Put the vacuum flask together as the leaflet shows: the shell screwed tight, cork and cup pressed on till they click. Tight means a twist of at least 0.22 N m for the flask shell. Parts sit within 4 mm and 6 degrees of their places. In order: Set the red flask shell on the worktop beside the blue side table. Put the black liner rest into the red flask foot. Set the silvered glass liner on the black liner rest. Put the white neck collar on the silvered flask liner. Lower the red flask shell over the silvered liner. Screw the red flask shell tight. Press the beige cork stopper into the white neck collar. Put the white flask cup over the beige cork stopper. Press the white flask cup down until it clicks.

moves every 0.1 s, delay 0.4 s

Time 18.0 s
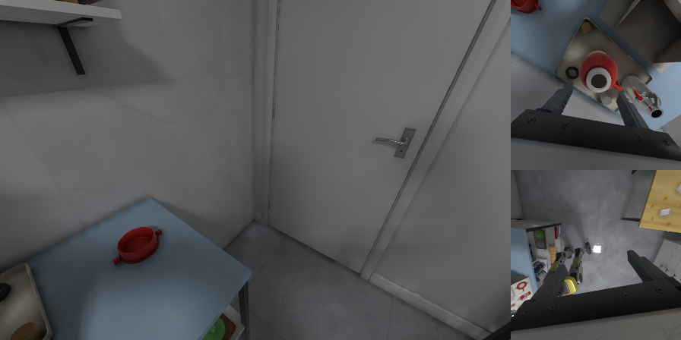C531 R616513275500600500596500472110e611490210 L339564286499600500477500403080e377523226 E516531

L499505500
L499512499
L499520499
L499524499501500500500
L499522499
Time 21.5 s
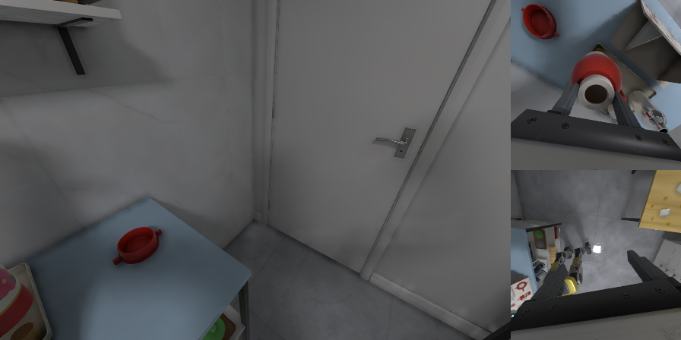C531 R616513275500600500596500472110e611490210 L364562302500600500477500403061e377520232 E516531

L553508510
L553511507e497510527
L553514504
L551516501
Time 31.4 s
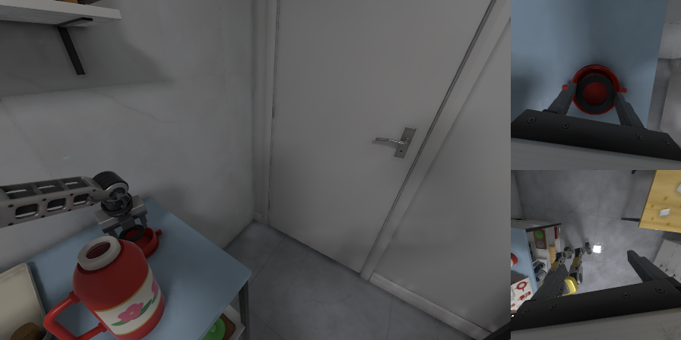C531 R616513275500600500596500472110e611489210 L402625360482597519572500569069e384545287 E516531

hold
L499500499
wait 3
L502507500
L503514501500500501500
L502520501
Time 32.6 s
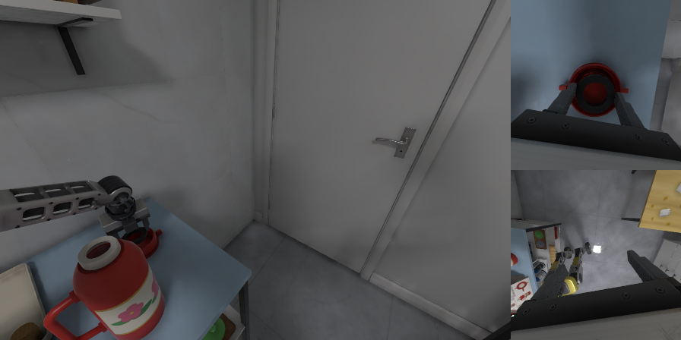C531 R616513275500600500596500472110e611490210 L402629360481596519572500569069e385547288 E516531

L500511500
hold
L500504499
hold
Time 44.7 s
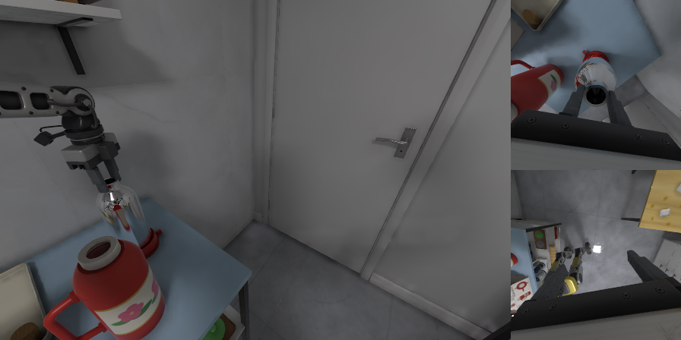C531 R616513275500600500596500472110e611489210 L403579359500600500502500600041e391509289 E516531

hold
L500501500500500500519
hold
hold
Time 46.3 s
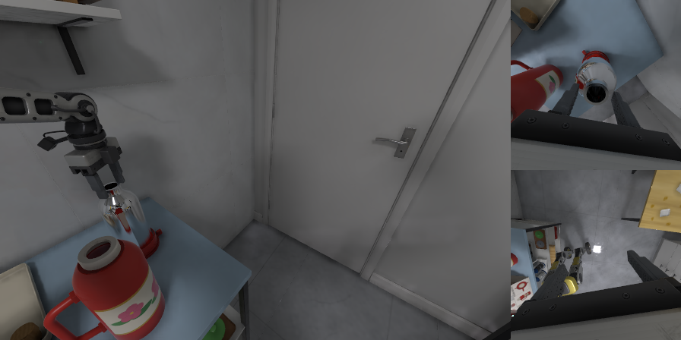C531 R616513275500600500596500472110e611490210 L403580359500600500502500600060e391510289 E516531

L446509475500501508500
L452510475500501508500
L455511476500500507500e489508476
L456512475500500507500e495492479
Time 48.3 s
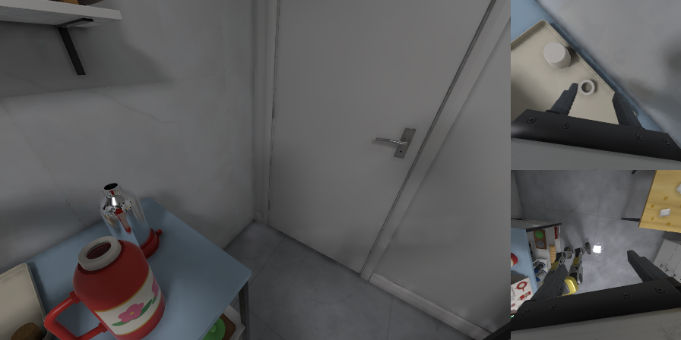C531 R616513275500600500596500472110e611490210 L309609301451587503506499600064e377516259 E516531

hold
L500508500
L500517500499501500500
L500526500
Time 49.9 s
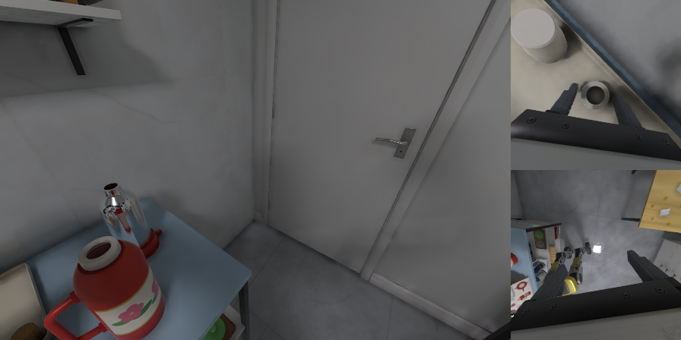C531 R616513275500600500596500472110e611490210 L306639297450587503507500600064e376538269 E516531

L500501500500500500497
hold
L500500500500500500497
hold
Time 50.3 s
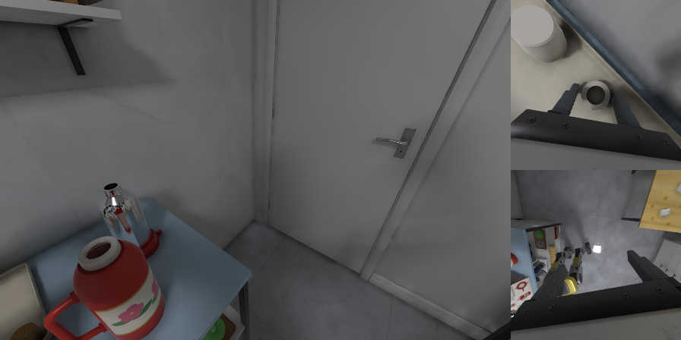C531 R616513275500600500596500472110e611490210 L306639297450587503507500600061e376539269 E516531

L500500500500500500497
hold
L500500500500500500497
hold
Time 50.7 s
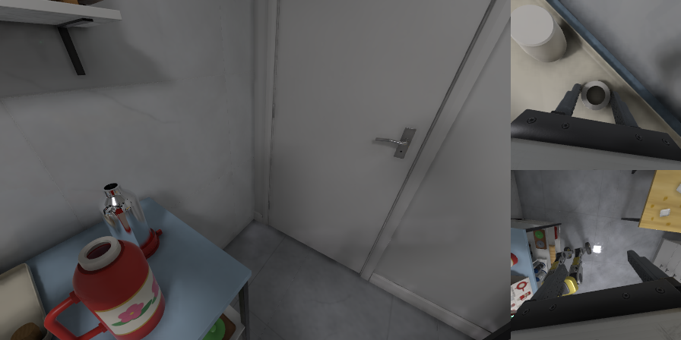C531 R616513275500600500596500472110e611490210 L306639297450587503507500600055e376539269 E516531

L500500500500500500497
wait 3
L500492500500501500500
L501483502500503500500
L505472511500509500500
L513466520500515500500
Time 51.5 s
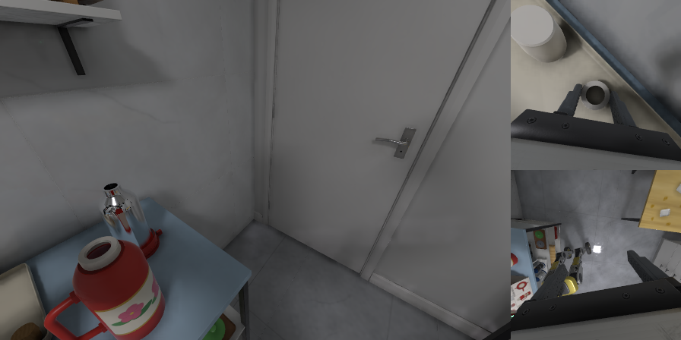C531 R616513275500600500596500472110e611490210 L306639297450587503507500600051e376539269 E516531

L521459528500520500500e501463480
L529457533500523500500e502465478
L536458535500525500500
L540460536500525500500
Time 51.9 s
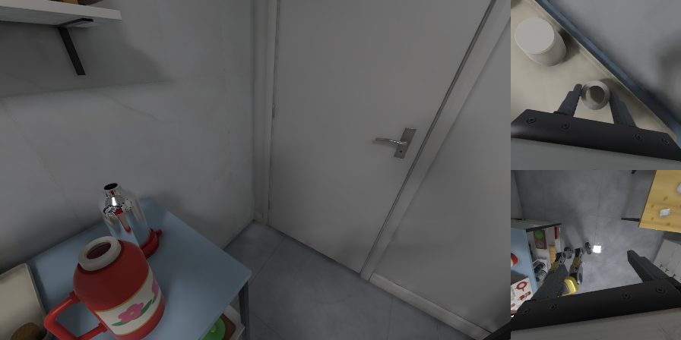C531 R616513275500600500596500472110e611490210 L307633299450587506513500599051e375533267 E516531

L542462535500525499500
L544464534500525499500
L546466533500526499500
L548467533500526500500
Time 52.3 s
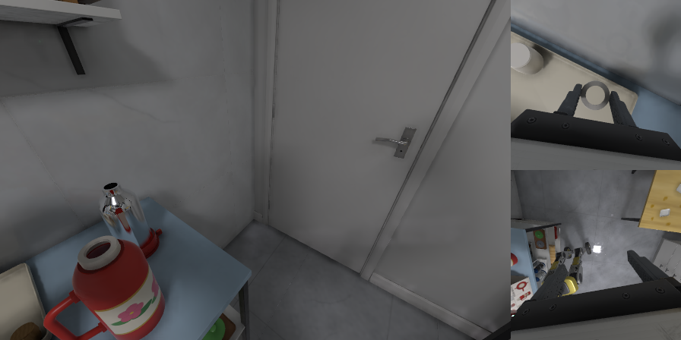C531 R616513275500600500596500472110e611489210 L319615312454586521544501590051e376518259 E516531

L550468532500525500500
L551469531500525499500
L552471530500525499500
L552472529500525499500
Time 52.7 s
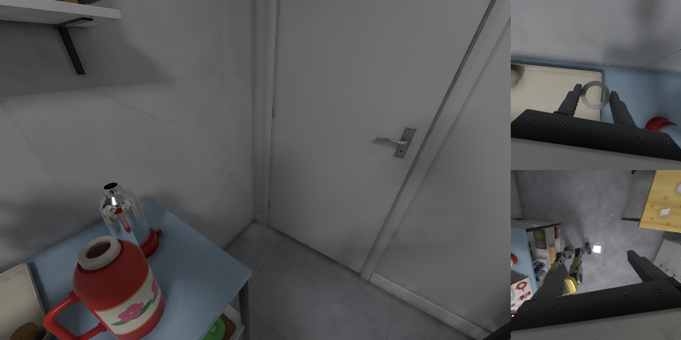C531 R616513275500600500596500472110e611489210 L337599327466587536573501568051e378509253 E516531

L554473529500525499500e495512504
L555474528500525500500
L555476527501525500500
L555478526500525499500
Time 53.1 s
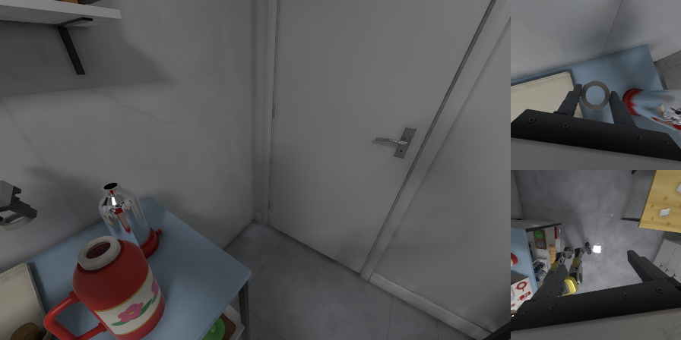C531 R616513275500600500596500472110e611489210 L359586340481587546593501537051e379507250 E516531

L551482524500522499500
L544487520500519500500
L531495514500514500500
L520500508500509500500
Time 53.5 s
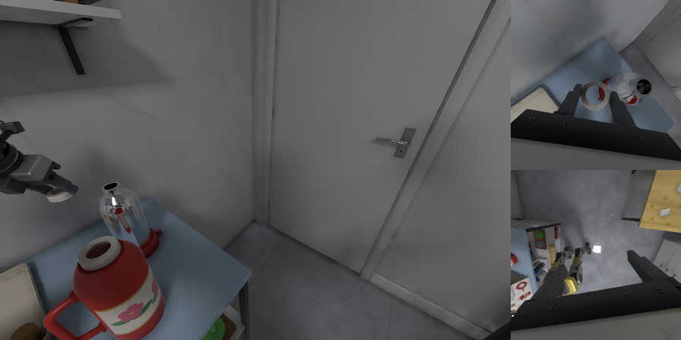C531 R616513275500600500596500472110e611489210 L382574351499587550600501500051e377512253 E516531

L510502504
L503501501501501499500
hold
hold
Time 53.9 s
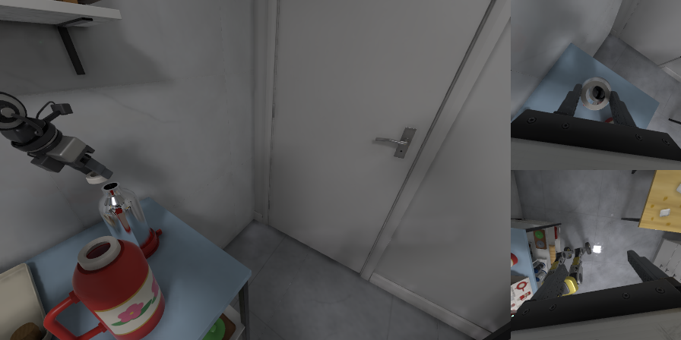C531 R616513275500600500596500472110e611489210 L400569360513587548596501473051e376522263 E516531

L499507499
L499514498
L499517498
L499517499500500501500
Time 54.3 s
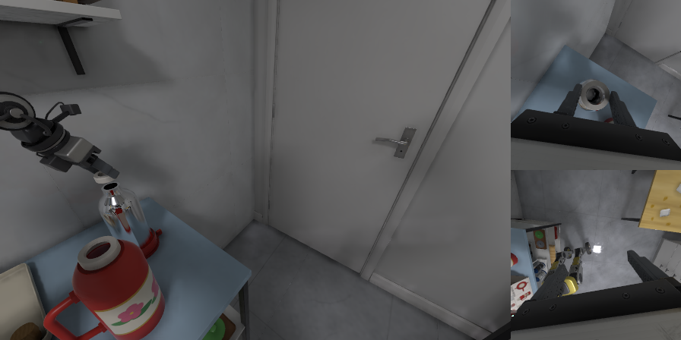C531 R616513275500600500596500472110e611489210 L403569361516586548595500469051e376523265 E516531

L499515500
L500513500
hold
hold
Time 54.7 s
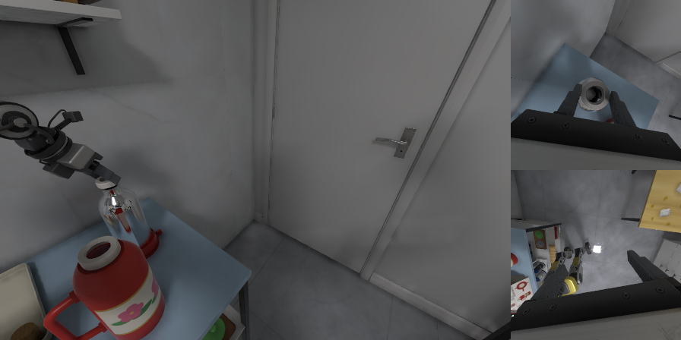C531 R616513275500600500596500472110e611490210 L403574360516586548595500469051e376523264 E516531

L500501500
hold
L500501500499500500517
hold
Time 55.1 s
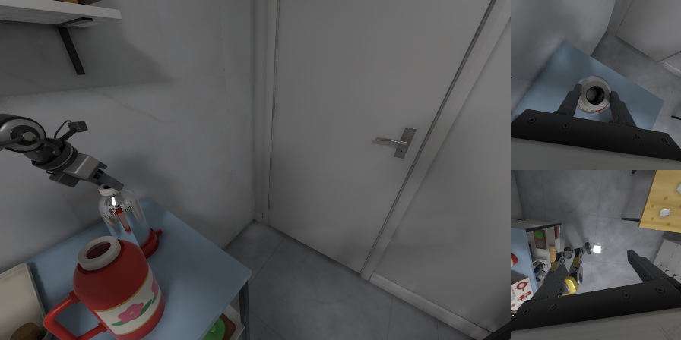C531 R616513275500600500596500472110e611490210 L403579360515586548595501469051e376523264 E516531

hold
hold
L500499500
L500493500
L501486499500502500500
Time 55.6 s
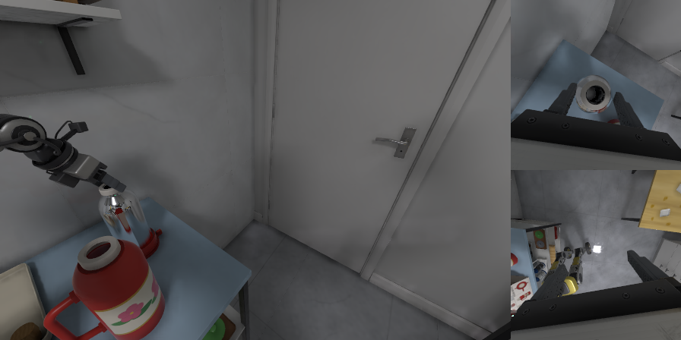C531 R616513275500600500596500472110e611490210 L403579360515587547595500469068e376523265 E516531

L505480490498508501500
L511477479497516503500
L520476465496526504500
L526480453494534503512
L528484446495539502500
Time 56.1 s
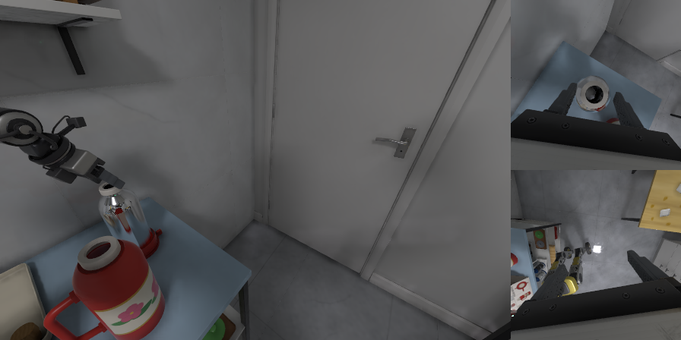C531 R616513275500600500596500472110e611489210 L403575359516587547594500467068e376523264 E516531

L529489444496540500500
L530495443498540498500
L529501445499538495500
L525508451500534494500
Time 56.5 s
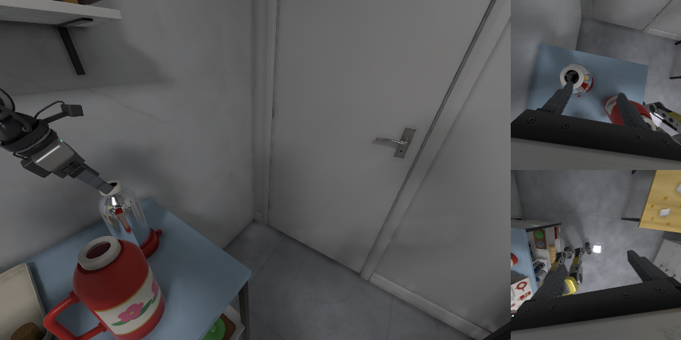C531 R616513275500600500596500472110e611489210 L412566343528591532574501432080e376518258 E516531

L520513461501529494500
L513515475501521495500
L506514487500513496500
L502509495500506498500
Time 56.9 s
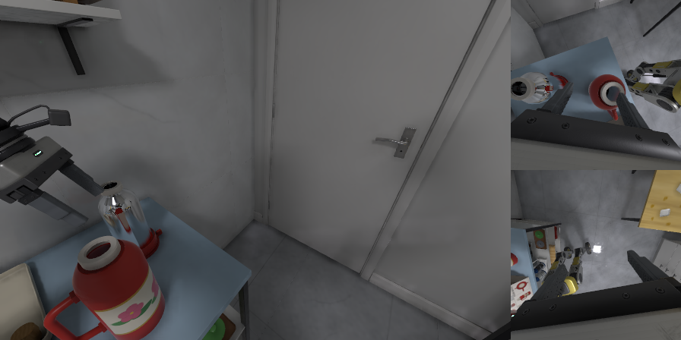C531 R616513275500600500596500472110e611489210 L424564320543590510526499404080e376516247 E516531

L501503498
hold
L500500500500500500500
hold
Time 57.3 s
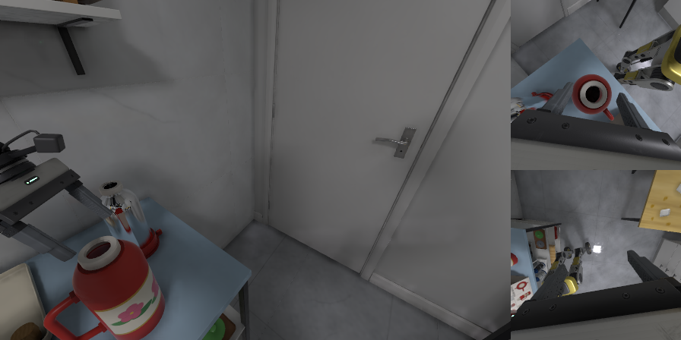C531 R616513275500600500596500472110e611489210 L428570311550587499499499400080e375517244 E516531

hold
L499507500
L499515500
L500520500
L500521500
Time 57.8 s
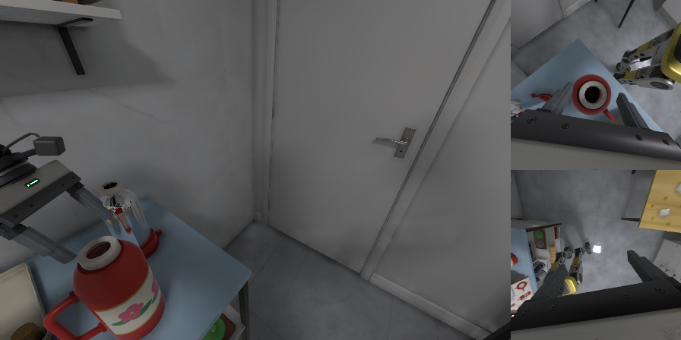C531 R616513275500600500596500472110e611489210 L428571310550587499498500400080e375518244 E516531

L500518500
L500514500
L500508500
hold
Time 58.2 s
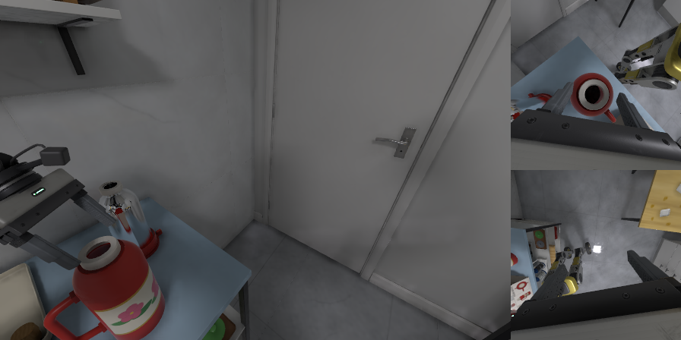C531 R616513275500600500596500472110e611489210 L428576310550587499499499400080e375518244 E516531

hold
L500500500500500500460
L500500500500500500460
L500500500500500500460
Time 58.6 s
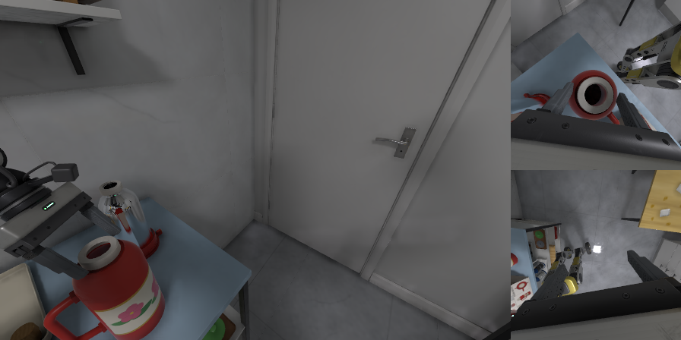C531 R616513275500600500596500472110e611490210 L428582310550587499499499400080e375518245 E516531

L500500500500500500490
L500500500500500500490
L500500500500500500490
hold
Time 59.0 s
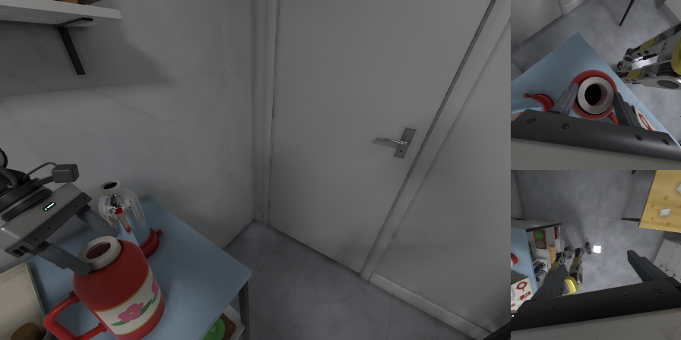C531 R616513275500600500596500472110e611489210 L428582310550587499498500400061e375518245 E516531

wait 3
L500492500
L501483500
L502470502
L503459504e499504500
L506452507
L509449511501498500500
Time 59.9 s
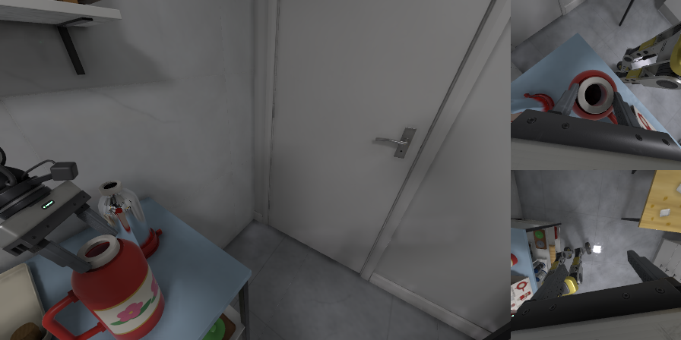C531 R616513275500600500596500472110e611489210 L428580310550587499498499400061e375518245 E516531

L510448516501488499500
L510449520500477499500
L509450524500471499500
L506451527501469500500
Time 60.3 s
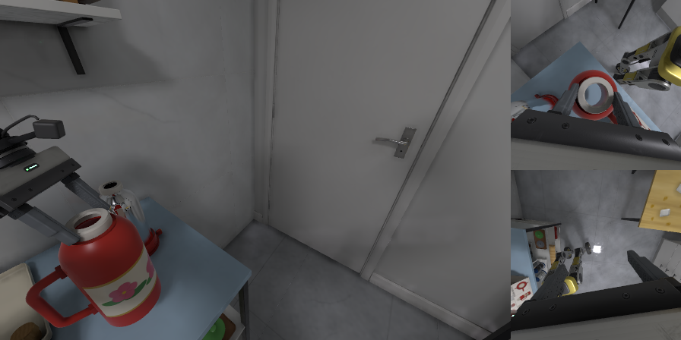C531 R616513275500600500596500472110e611489210 L430562312550587499499499400061e375519246 E516531

L502453530501468500500
L498455531501469499500e511470511
L493456533501469499500
L488457535501469500500
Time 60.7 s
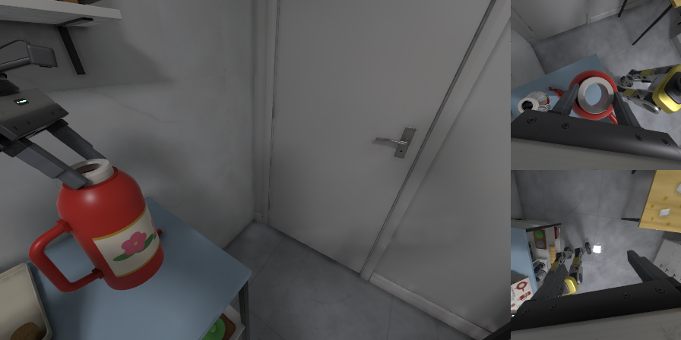C531 R616513275500600500596500472110e611489210 L434541321547587515532499405061e375519253 E516531

L481462537501468500500
L472468538501468500500
L463476536501468500500
L457483533501469500500
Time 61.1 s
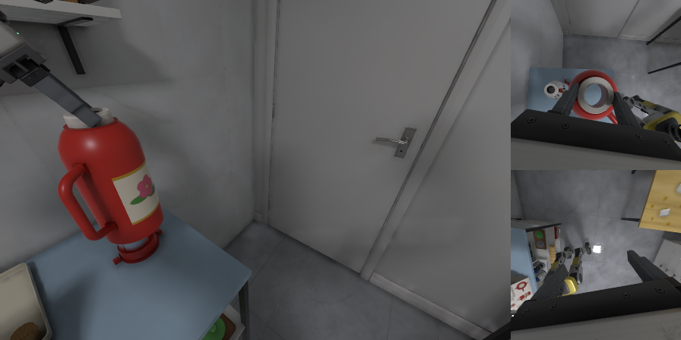C531 R616513275500600500596500472110e611489210 L432522335535587535571500429061e380507258 E516531

L455493528501470500500
L457501523500473500500
L468507515500482500500
L481510508500492500500
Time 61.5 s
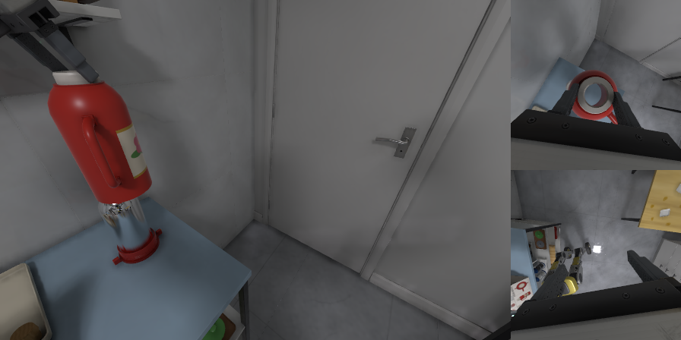C531 R616513275500600500596500472110e611489210 L419510351516587548595500469061e390490260 E516531

L488509503
hold
hold
hold
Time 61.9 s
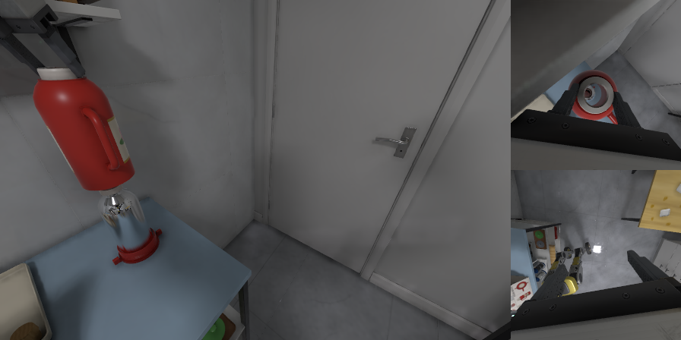C531 R616513275500600500596500472110e610489210 L404510359498586551600501502061e395485263 E516531

L498505499498502497500
L501505497499502498500
L506504494501502500500
L511501491502502502500
L513499490503501504500
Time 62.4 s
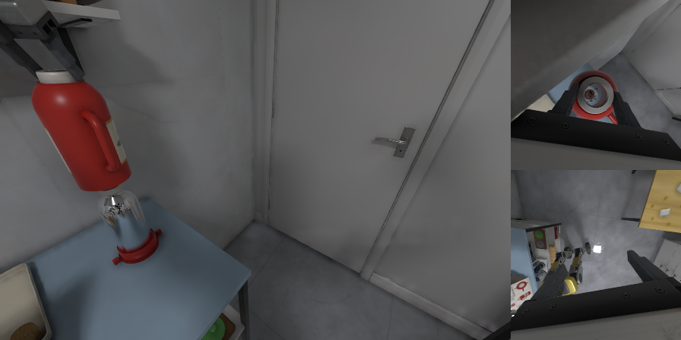C531 R616513275500600500596500472110e610489210 L403511360495585552600503504061e395485263 E516531

L510499493502500503500e497501493
L505500496
hold
hold
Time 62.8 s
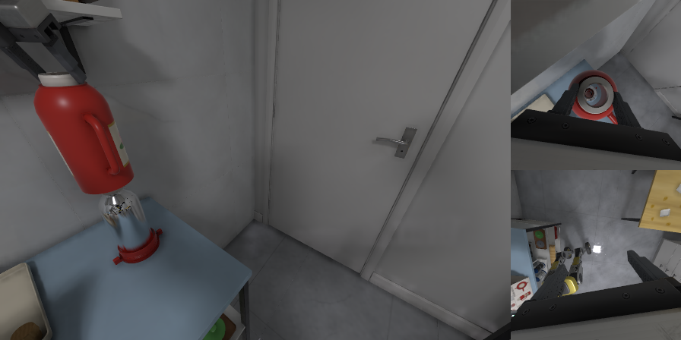C531 R616513275500600500596500472110e611489210 L406513357496585553600504502061e395486260 E516531

hold
hold
hold
L501507499501500501500
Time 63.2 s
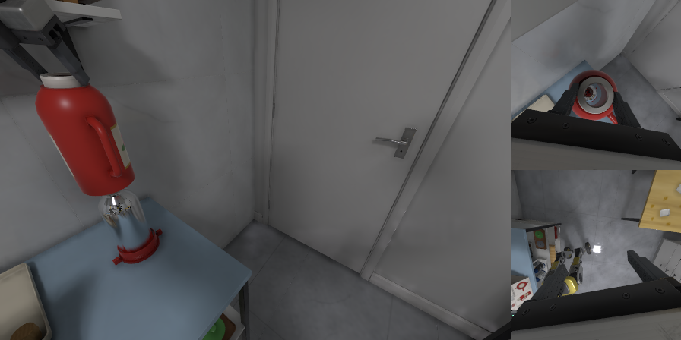C531 R616513275500600500596500472110e611489210 L408513356494584554600506502061e394486258 E516531

L502514499502500502500
L502520499
L501522499
L500525500
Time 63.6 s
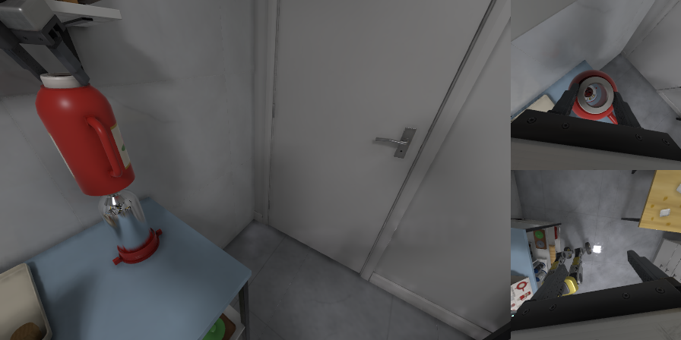C531 R616513275500600500596500472110e611489210 L408513356493584555600506502061e394486258 E516531

L499525500
L496524502
L494523503
L493522505498500498500
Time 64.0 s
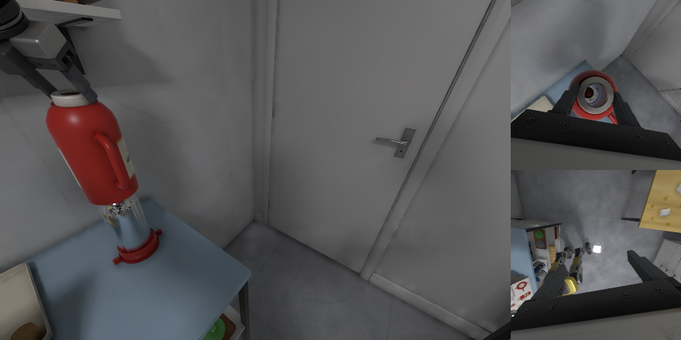C531 R616513275500600500596500472110e611490210 L409522355492582556600508502061e392488257 E516531

L491521506497500497500
L491522507497500496500
L491523506497500496500
L492524505498500497500
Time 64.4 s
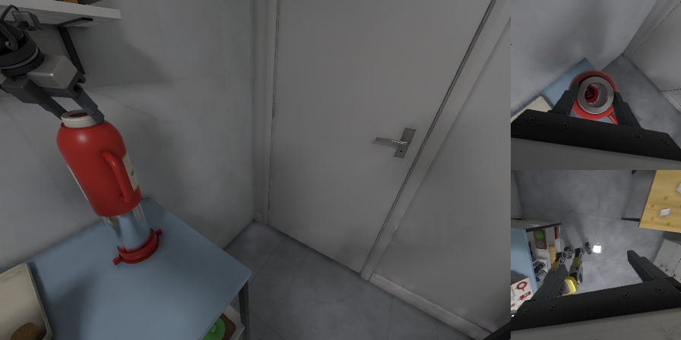C531 R616513275500600500596500472110e611489210 L407533356492583556600508502061e389491257 E516531

L494525504498500497500
L497530502
L499533501
L501534500
